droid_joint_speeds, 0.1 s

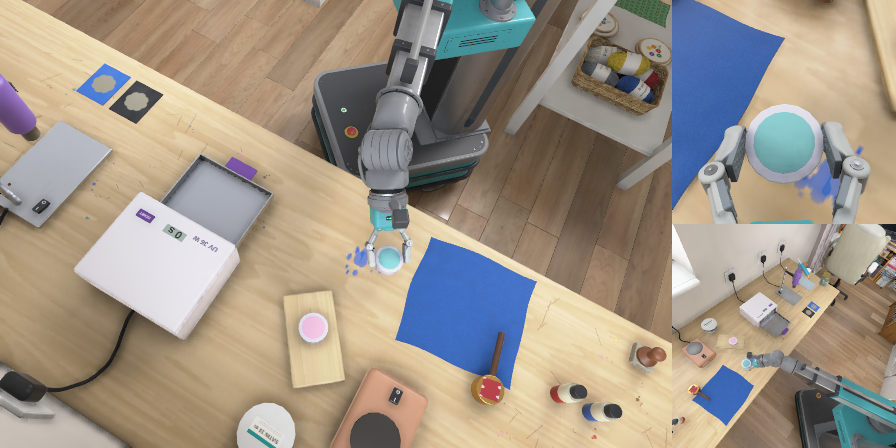R joints -59 92 73 27 -44 145, 407 702 58, 11 78 -62, 99 -14 0, 50. Torso joints 479. Camera 643 918 827, -19 -36 -91, -96 28 9

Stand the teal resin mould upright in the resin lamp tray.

[0.00, 0.000, 0.000, 0.00, 0.00, 0.00, 0.42, 0.000]
